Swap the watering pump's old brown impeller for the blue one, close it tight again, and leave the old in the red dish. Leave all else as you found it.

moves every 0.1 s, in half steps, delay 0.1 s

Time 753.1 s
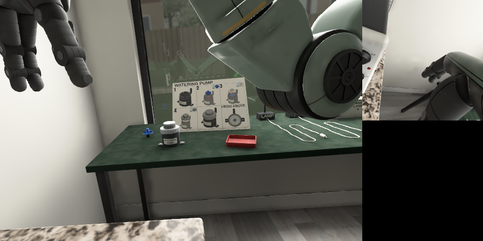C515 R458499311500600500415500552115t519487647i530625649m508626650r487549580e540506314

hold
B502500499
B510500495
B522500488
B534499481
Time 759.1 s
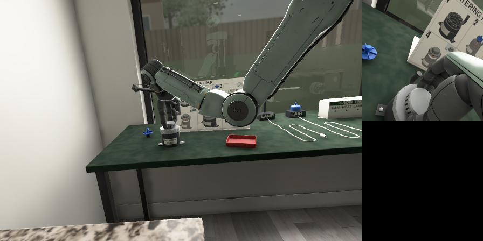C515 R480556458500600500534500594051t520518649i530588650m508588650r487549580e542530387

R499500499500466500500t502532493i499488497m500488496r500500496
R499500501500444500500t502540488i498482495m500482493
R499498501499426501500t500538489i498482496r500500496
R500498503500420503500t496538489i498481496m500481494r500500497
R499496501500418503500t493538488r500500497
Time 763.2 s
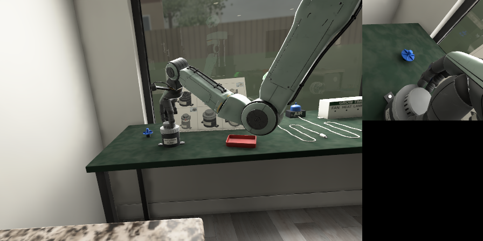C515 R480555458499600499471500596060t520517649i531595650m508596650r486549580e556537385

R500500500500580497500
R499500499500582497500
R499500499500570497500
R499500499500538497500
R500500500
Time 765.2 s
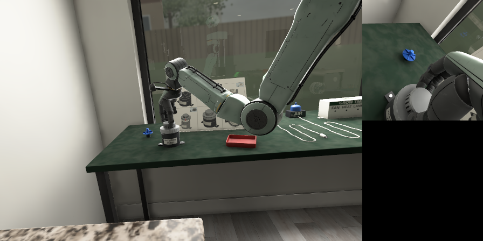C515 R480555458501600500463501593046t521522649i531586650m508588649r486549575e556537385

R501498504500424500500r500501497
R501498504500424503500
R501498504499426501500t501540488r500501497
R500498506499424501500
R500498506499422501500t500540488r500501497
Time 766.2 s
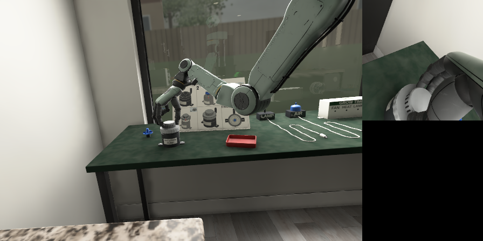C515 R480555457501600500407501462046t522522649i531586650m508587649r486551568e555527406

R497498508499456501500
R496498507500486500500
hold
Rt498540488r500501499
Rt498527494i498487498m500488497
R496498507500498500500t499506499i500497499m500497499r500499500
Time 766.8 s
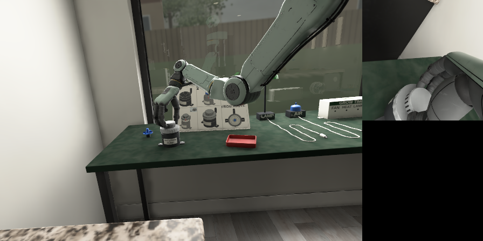C515 R481555457500600500421500438046t522522649i531587650m508587650r486551568e550520414

R497498506500496500500t500499500i500501500m499500500r500499501
Rm499500500
R497498506500508500500t499499500m500501500
R499500504500542500500i499500500
R499500501500574500500t498497500i499503500m500504500
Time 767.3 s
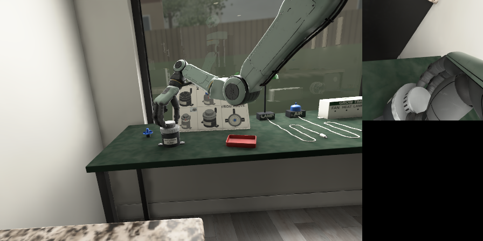C515 R480555458500600500418500442051t523519649i532589650m508590650r486551568e550520414

R501500499500586500500t498494500i499507500m500507500r500499504
R501500499500586500500t497495500i499507500m500505500r500499506
R500500500500584500500t498499500i500503500r500498508
R500500500503582500500t499502500r500499506
R499500499503578500500r500499505
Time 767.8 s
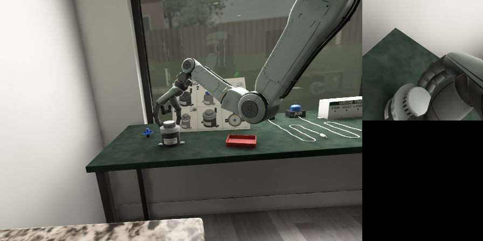C515 R480555458500600499402501519062t520515649i531596650m508595650r486549576e559533399

R499500499501574499500
R500502500501574499500
R500502500501574499500r500500501
R500502500501574499500
R499500499501574499500
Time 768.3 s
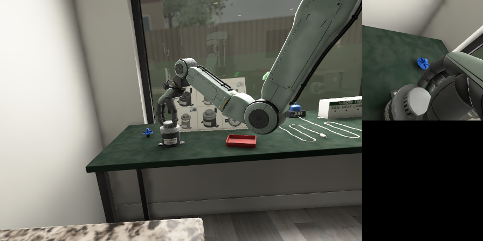C515 R480555458500600499433501574060t520517649i531596650m508595650r486548579e559537387

R499500499501576499500
R499500499501578499500
R499502499500580497500
R500500500500584497500
R500500500500580497500
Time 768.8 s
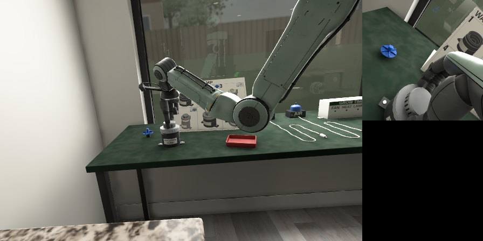C515 R480555458499600499509501600060t520517649i531596650m508595650r486548580e550534385

R499498499500550497500
hold
hold
R500500500500500500500
hold
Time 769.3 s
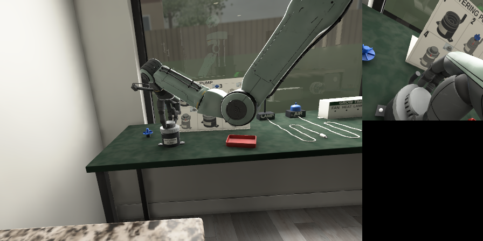C515 R480555458500600500538500592060t520517649i531596650m508595650r486548580e541529387

hold
R500500500500498500500t499502500i500498500m500498500
R500500500500496500500t499505500i500495500m500495500
R501500499500496500500i500495500m500495500
R500500500500496500500t500504500i500495500m500495500
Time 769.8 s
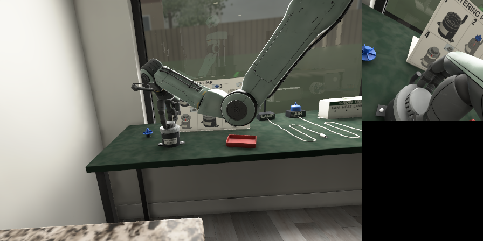C515 R480555458500600500537500593054t519519649i531592650m508592650r486548580e542529387

R500500500500494500500t500499500i500494500m500495500
R501500501500486500500i500494500m500499500
R501500501500458500500t500501500i500499500m500499500
R500500500500432500500t500517498i499494499m500493498r500500498
R501500499500420500500t501532493i498487497m500486495r500500496
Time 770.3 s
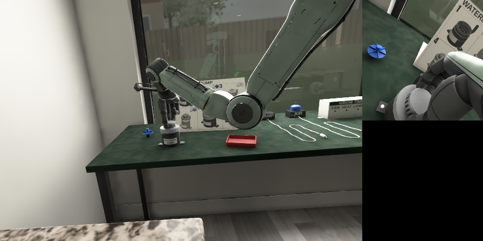C515 R480555458500600500514500599051t520518649i531588650m508589650r486548580e545532386

R501498499500418500500t502541488i498482495m500481493
R501498501499420501500i498482495r500500496
R500498503500422503500t501540488i498480495m500479493r500500497
R501498501500424503500r500500497
R500498503499426501500r500501497
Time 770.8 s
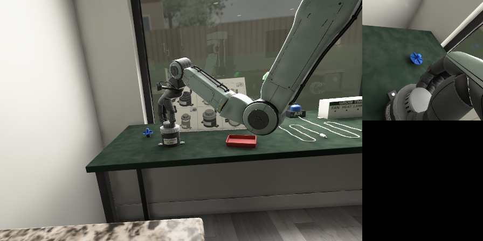C515 R480555458501600500448501585046t521522649i531586650m508588650r486548574e558537386

R500498503500426500500
R501498504501424501500r500501497
R501498504499422501500
R500498506499420501500r500501497
R500498506499418501500
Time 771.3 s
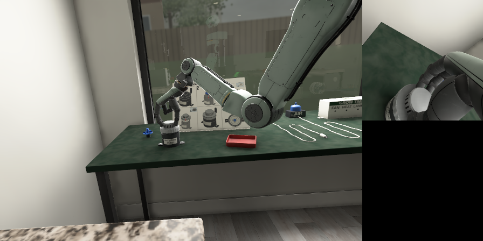C515 R480555457501600500402501522046t522522649i532586650m508588650r486550570e560535394

R500498506499418501500
R500498506499416501500t499541487r500502499
R500498506500414500500
R497498506500434500500
R497498506497468500500
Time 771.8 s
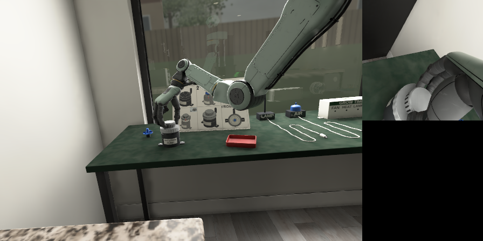C515 R480555457500600501416501446046t522522649i532586650m508588650r486552567e553524410

hold
hold
R497498506503498500500t498530492i498485496m500484495
R497498506503496500500t499511498i499495499m500495499
R497498506500496500500t500499500i500501500m499500500
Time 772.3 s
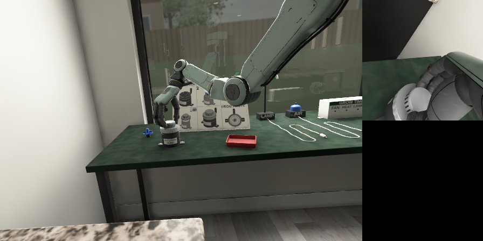C515 R481555457500600500421500439046t522522649i532587650m508588650r486552567e550520414

R497498506500504500500m500501500
R499498504500536500500t499500500
R497498503500570500500t499500500i499500500m500501500
R500500500500584500500t499498500i499501500m500503500
R501500499500584500500t500495500i499506500m500506500r500498503
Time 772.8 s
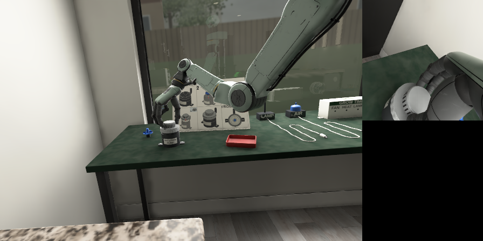C515 R480555459500600500405500469052t521519649i532590650m508590650r486552567e554525409

R500500497500584500500t499495500i499507500m500506500r500497507
R499500499500582500500t498498500m500503500r500497508
R500502500501578499500t498501500i499501500r500498508
R500502500501576499500
R499500499503576500500r500500503
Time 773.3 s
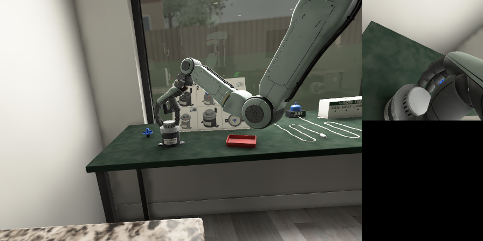C515 R480555458500600499411501545061t520516649i531596650m508596650r486548577e560535394

R499500499503576500500r500500502
R500500500501576499500
R500500500500576497500
R499500499501578499500
R499502499501580499500
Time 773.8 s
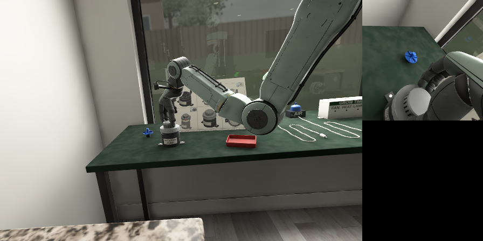C515 R480554458500600499463501593060t519516649i530596650m508596650r486548580e557537386

R499502499500580497500
R500500500500582497500
R500500500500576497500
R499498499500546497500
hold
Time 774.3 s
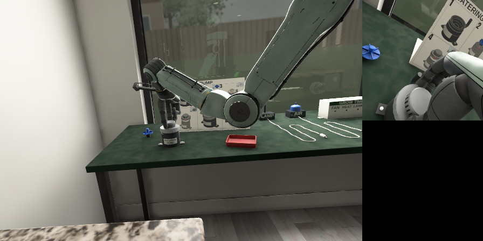C515 R480555458499600500530501595060t519516649i530596650m508596650r486548580e543531387

hold
R500500500500500500500i500499500m500499500
R500500500500498500500t500504500i500496500m500496500
R500502500500496500500t500505500i500495500m500494500
R500500500500496500500t500505500i500495500m500494500
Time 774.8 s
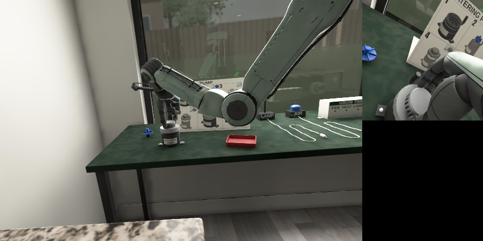C515 R480554458500600500536500593058t519517649i530594650m508594650r486548580e542530387

R500500500500496500500t500505500i500494500m500494500
R500500500500494500500t500500499i500494500m500499500
R500500500500486500500i500494499m500500499
R500500500500458500500t500508499i500496499m500495498
R501500499500430500500t501524496i499490498m500488497r500501497
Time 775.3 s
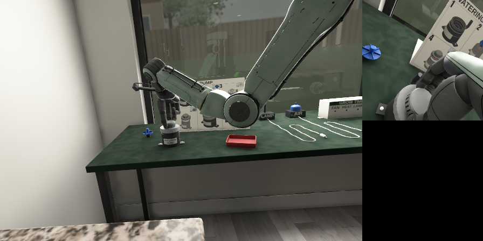C515 R480555458500600500525500597050t520519648i531587650m508590650r486548580e543531387

R503498500500418500500t502538491i498484496m500482495r500500496
R503498500500418500500t502541488i498481495m499481494
R501498501499422501500i498480495m499480494r500500497
R503498503499424501500t500540488r500500497
R503498503500426503500r500500497
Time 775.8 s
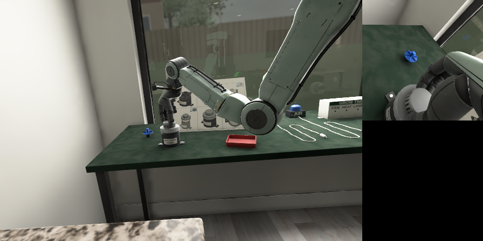C515 R480555458501600499452501588045t522522649i530585650m508587650r486548575e556537385

R503498503500426503500i498481495r500501497
R503498506499426501500r500501497
R503498506500424500500
R503498506500422500500t499540487r500501497
R501498507499422501500
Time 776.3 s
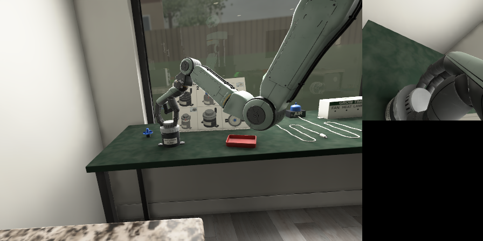C515 R480555457501600501406501535045t522522649i531585650m508587650r486549571e560536392

R501498507497420500500
R500498508499418499500t498540488r500502498
R500498508500418500500
R500498508500416500500
R497498508499438499500
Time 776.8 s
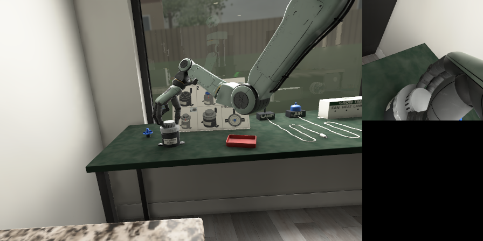C515 R481554457500600501409500459045t522522649i531585650m508587650r486552567e555527407

R497498508499472499500
hold
Rt497540488
Rt498537490i498482496m500481494
Rt498519496i499491498m500491497
R496498507500498500500t500499500i499500500m500499500
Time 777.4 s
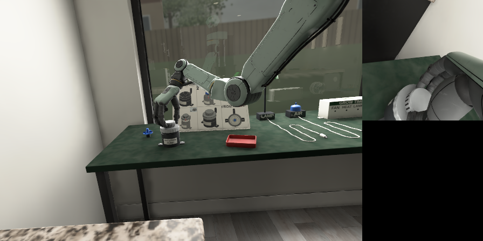C515 R481554457500600500419500441045t522522649i531586650m508588650r486552567e551521413

R496498507500496500500i499500500m499500500
Ri499500500m499500500
R497500506501522499500t498500500i500500499m500501500
R499500504501558499500t499499500i500501500m500501500
R501500501501580499500t498496500i500504500m500505500r500499501
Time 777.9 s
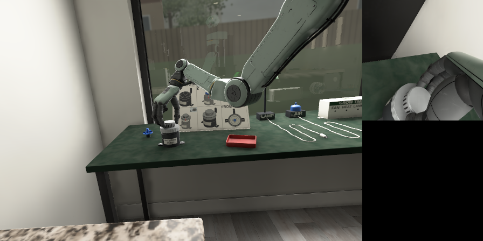C515 R480554458501600500413500451051t523519649i531589650m508590650r486552567e551522413

R501498499501586501500t498495500i499507500m500507500r500498506
R499500499501584501500t498497500m500505500r500497508
R499502499500582500500t498500500i500503500r500497508
R500502500500580500500r500499506
R501500499501576499500i500499500r500500504
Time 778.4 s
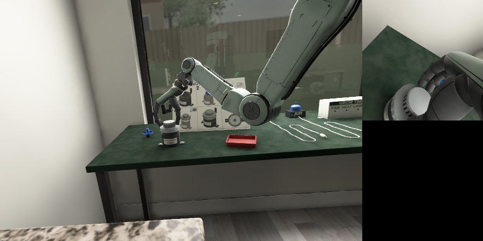C515 R480554458500600499402501521062t521515649i531596650m508596650r486549575e559534397

R500500497501574499500t499501500r500500503
R499502499501574499500
R500502500501576499500
R500502500501576499500
R499500499501576499500
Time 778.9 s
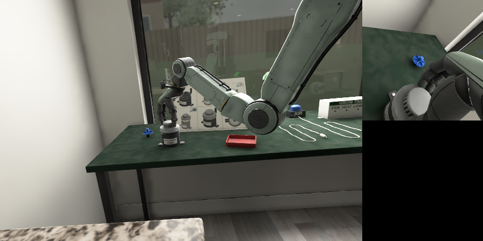C515 R480554458500600499447501585060t519517649i531596650m508596650r486548579e559537387

R499500499501578499500
R499502499500582497500
R499500499500584497500
R499500499500586497500
R500500500500574497500
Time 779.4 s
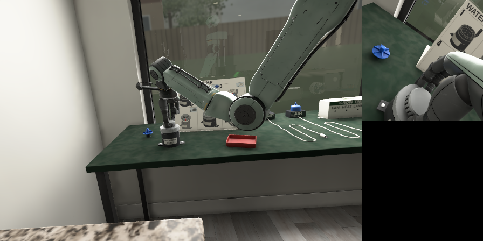C515 R480554458499600499513501599060t519517649i531596650m508596650r486548580e547533386

R500498500500538497500
R499498499500510497500
hold
R500500500
Rt500503500i500497500m500496500
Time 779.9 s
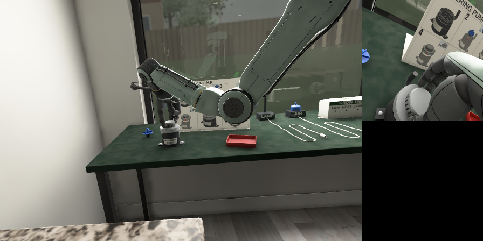C515 R480554458500600500546500589060t519517649i531596650m508596650r486548580e539528388

R500502500499498499500t500505500i500495500m500494500
R500500500500496500500i500495500
R500498500500494500500t500505500i500495500m500494500
R500500500500494500500t500500499i500494500m500494500
R500500500500494500500i500494500m500499500
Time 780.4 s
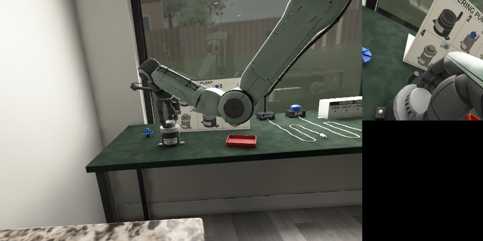C515 R480554458500600500543500590050t520520649i531589650m508590651r486548580e540528388

R501500499500480500500i500498500m500500499
R500500500499448501500t500514499i499495499m500493498r500500499
R501500499499426501500t501529494i499488497m500486495r500500497
R501498499500420500500t503541489i498481495m500480493r500500496
R501498501501420501500
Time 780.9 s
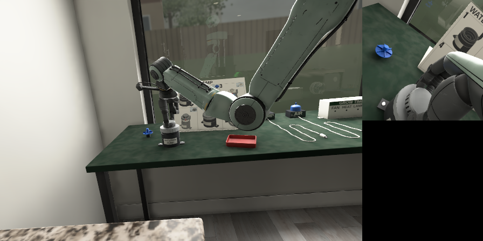C515 R480554458500600499501501600047t521521649i531587650m508588650r486548578e547533386

R501498501500422503500t502540488i498480495m499479493r500500497
R501498501500422500500r500500497
R503498503500424500500r500500497
R503498503500424503500r500501497
R501498504500424503500r500501497
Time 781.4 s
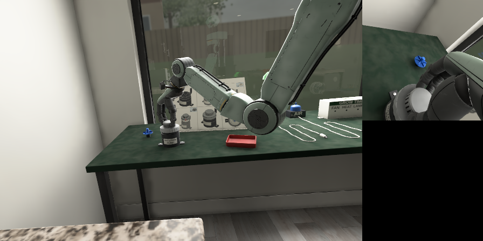C515 R480554458501600500433501574046t521522649i531586650m508587650r486548573e558537387

R501498504499424501500
R501498504499424501500t501540488r500501497
R500498506499422501500
R500498506500420500500
R500498506500418500500t500540488r500502499
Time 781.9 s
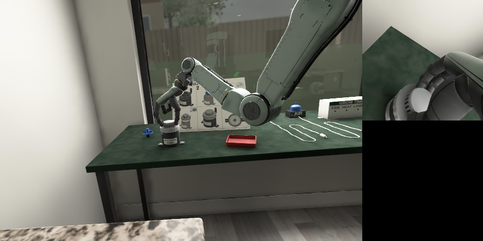C515 R480554457501600500400501510046t522522649i531586650m508587650r486550568e559534397

R499498507499414501500
R499498507499420501500
R499494507499438501500
R499492507499460499500
R496492507500482500500
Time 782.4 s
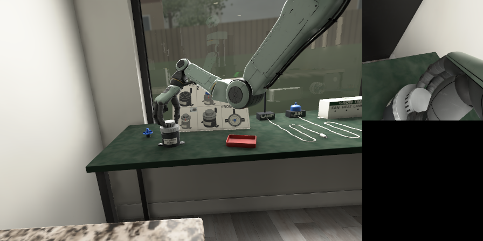C515 R481554457500600500417500445046t522522649i531586650m508587650r486552568e552523411

hold
R497492506t497540488
R497492506500500500500
hold
Rt498527494i498487497m500487496
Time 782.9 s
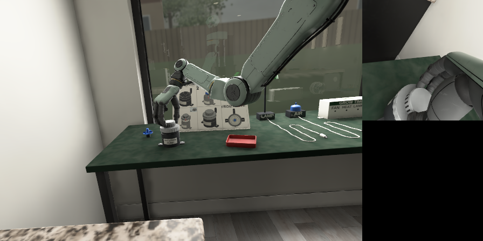C515 R481554457501600500420500441046t522522649i531586650m508587650r486552568e550521413

R496494507501498501500t500506499i500497499m500497499
R496496507500496500500t500499500i500501500m499500500
R497498506500496500500m499500500
R499500504500508500500t499499500i499500500m500501500
R499500504500544500500i499500500
R499500501501574499500t499497500i500503500m500504500
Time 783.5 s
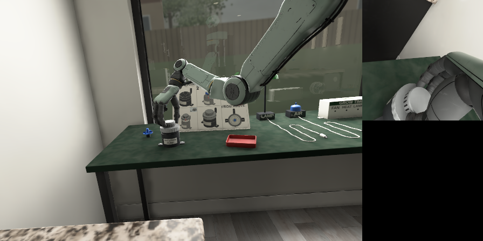C515 R480554458500600500420500439050t524519649i532589650m507589650r486552568e550521414

R501500499501584499500t498495500i500507500m500506500r500498504
R501500499501584501500t497496500i499507500r500499506
R500500500501556501500t498499500i499504500r500499506
R500500500500520500500t498501500i499500500r500499506
Rt499502500r500498505
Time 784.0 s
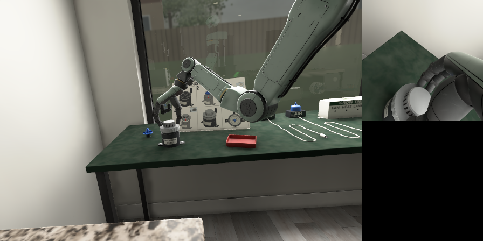C515 R480554458500600500400500502062t521515649i531596650m508595650r486550572e558532400

R500502500500500500500r500498505
Rr500499503
Rt500501500i500498500m500498500
R500500500500498500500t500504500i500495500m500495500
R500500500500496500500t500505500i500494500m500494500
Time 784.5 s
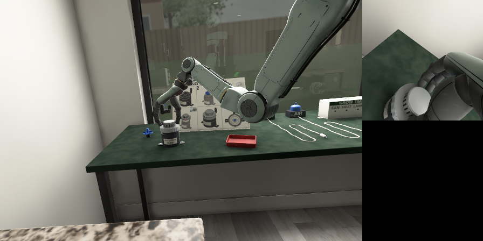C515 R480554458500600500400500507060t520517649i530596650m508595650r487548579e558532400

R500500500500496500500t500505500i500494500m500494500
R500500500500494500500t500499500i500494500m500494500
R500500500500494500500i500498500m500494500
R500500500500490500500t500512498i500494498m500495498r500500499
R500500500500466500500t501528495i499488497m500489496r500500497
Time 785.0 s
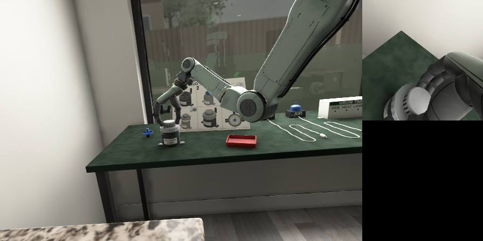C515 R480554458500600500400500502051t520518649i531589651m508588651r486548580e558532400

R500500500500436500500t502541489i498481495m500483493r500500496
R500498500500426500500t503540489
R500494500500442500500t502541488i498479495m500480493r500500497
R500492500500464500500t502540488r500500497
R500494500499484499500r500500497
